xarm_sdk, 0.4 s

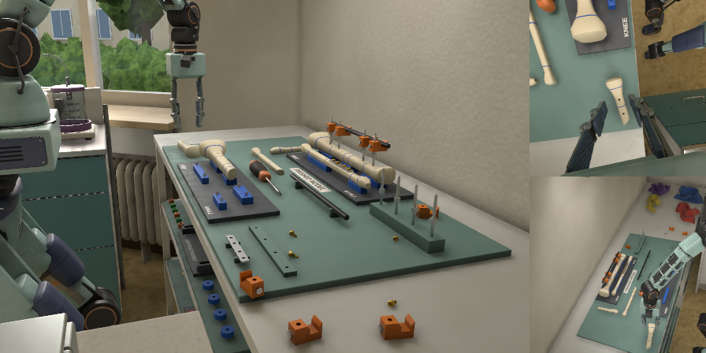R 427 262 113, -1 1 -100, -100 -9 0, 49. Base. Camera 183 -1068 357, 32 90 -29, 94 -33 0
arm.set_servo_cartesian([426.7, 261.8, 113.3, 179.8, 0.5, -84.9])
arm.set_gripper_position(303)
base.move(0.0, 0.0, 0.0)

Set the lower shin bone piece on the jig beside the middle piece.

arm.set_servo_cartesian([422.5, 293.9, 88.9, 179.8, 0.2, -83.9])
base.move(0.0, 0.1, 0.0)
